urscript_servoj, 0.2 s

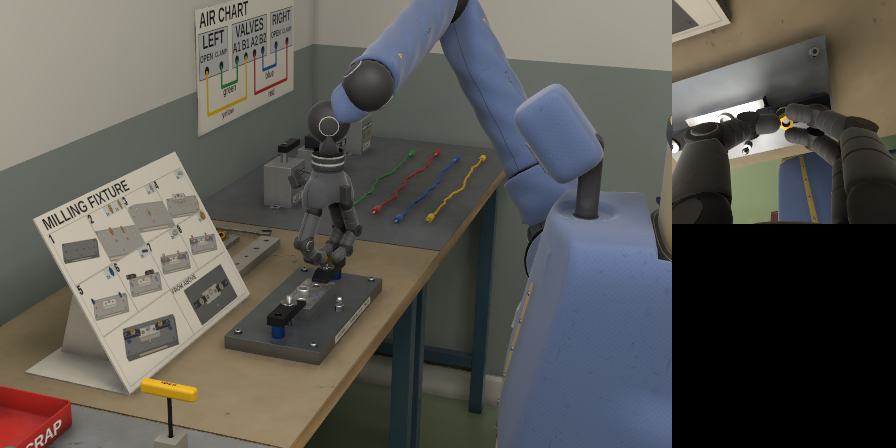R joints 149 23 -111 124 -61 46 -50, 511 -7 77, 0 0 -100, -45 -89 0, 4, tips 0 -16 158, 15 11 160, -15 12 160. Torso joints 307. Base. Camera 133 1724 766, 19 -92 -33, -98 -21 2
servoj([2.6028, 0.4040, -1.9325, 2.1650, -1.0666, 0.8108, -0.8699])
rq_move(248)
set_thumb([0.000, -0.016, 0.158])
set_index([0.015, 0.011, 0.160])
set_middle([-0.015, 0.012, 0.160])
set_torso([0.307])
set_base([0.000, 0.000, 0.0000])

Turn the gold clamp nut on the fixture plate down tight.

servoj([2.5797, 0.4108, -1.9051, 2.1626, -1.0992, 0.8040, -0.4504])
rq_move(255)
set_thumb([0.000, -0.011, 0.156])
set_index([0.015, 0.006, 0.158])
set_middle([-0.015, 0.009, 0.158])
set_torso([0.306])
set_base([0.000, 0.000, -0.0001])
